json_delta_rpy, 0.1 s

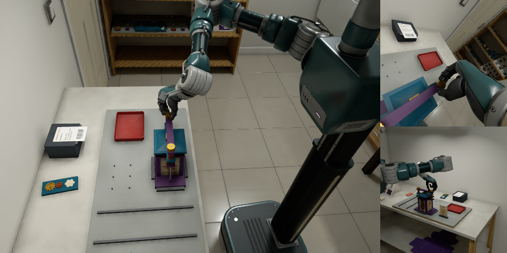R 498 -166 236, 2 1 -100, 46 -89 0, 20, tips 14 29 125, 23 63 126, 6 65 127, -10 40 66, -21 39 59. Base. Camera 609 552 916, -18 -68 -71, -98 20 6

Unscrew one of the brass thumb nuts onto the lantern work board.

{"arm": {"position": {"x": 0.2, "y": 0.3, "z": 0.3}, "rotation": {"roll": -0.1, "pitch": -0.3, "yaw": 0.9}, "grip": 0.04, "thumb": {"thumb_x": 1.4, "thumb_y": 6.6, "thumb_z": -2.6}, "index": {"index_x": -0.7, "index_y": -3.5, "index_z": -1.7}, "middle": {"middle_x": 0.1, "middle_y": -3.4, "middle_z": -0.6}, "ring": {"ring_x": 0.0, "ring_y": 0.0, "ring_z": -1.5}, "little": {"little_x": -0.3, "little_y": 0.1, "little_z": -2.1}}}
